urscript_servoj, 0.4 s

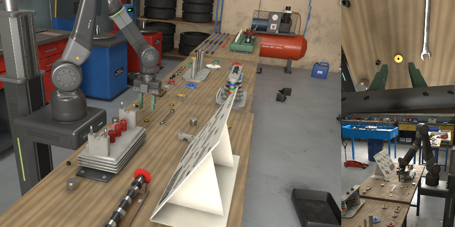R joints -33 27 117 0 36 123, 363 121 888, 0 -1 -100, 100 1 0, 42. Torso joints 445. Base. Camera 797 -1052 1400, -25 88 -40, 96 29 5
servoj([-0.5818, 0.4639, 2.0485, -0.0050, 0.6343, 2.1481])
rq_move(157)
set_torso([0.445])
set_base([0.000, 0.000, 0.0000])

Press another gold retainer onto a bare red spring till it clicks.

servoj([-0.5788, 0.4886, 2.0541, 0.0009, 0.6002, 2.1406])
